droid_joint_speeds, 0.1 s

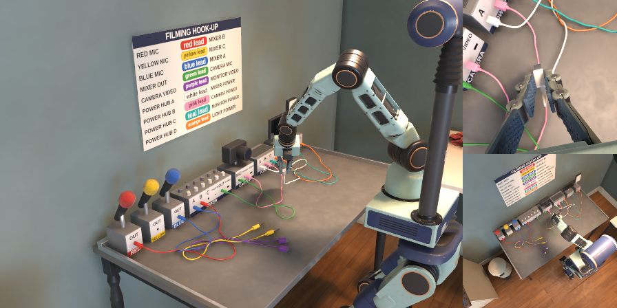R joints -53 35 -50 120 -5 23 70, 516 -26 114, 29 -41 -86, -81 -59 0, 16. Torso joints 333. Base. Camera -370 1453 899, 57 -73 -39, -79 -61 -3

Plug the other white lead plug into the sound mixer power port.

[0.29, -0.05, 0.48, -0.09, -0.18, -0.42, -0.59, 1.00, 0.000, 0.000, 0.000, 0.00]
